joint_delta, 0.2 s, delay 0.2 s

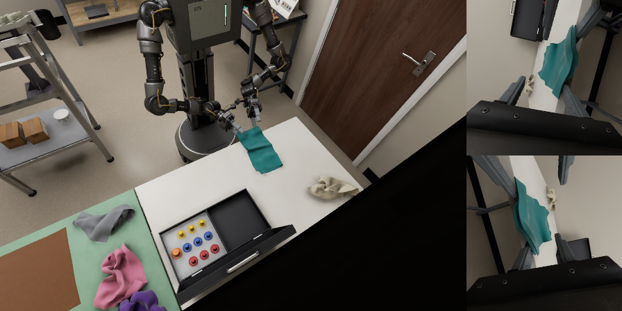R joints 35 22 -98 97 63 -33 -56, 553 -53 874, 94 31 -16, 17 0 99, 42. L joints 35 22 -99 100 66 -35 -60, 544 49 886, 94 -31 -17, -17 0 -98, 73. Torso joints 789. Base. Camera 1175 -499 1835, -46 30 -84, 49 87 5

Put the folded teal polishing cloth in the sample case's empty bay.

R495498499490500507505488 L510502506497486493511500 B500500500
